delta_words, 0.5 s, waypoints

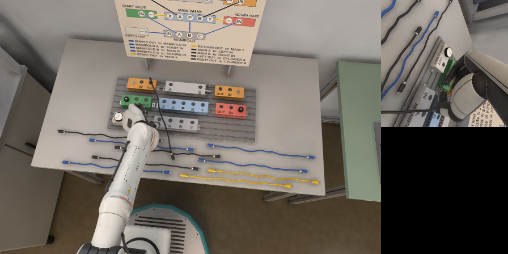R -180 1121 412, 40 80 45, -89 22 39, 7, tips 24 46 155, 25 88 157, 9 62 105, -14 57 94, -31 55 85. Base. Camera 1230, 0 95 32, 100 0 0

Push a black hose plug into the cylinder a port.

R right 65 down 36 near 87 tipnear 28 ccw 20 tipleft 6 close 1t500500500i500500500m500500500r500500500l500500500 B500500500
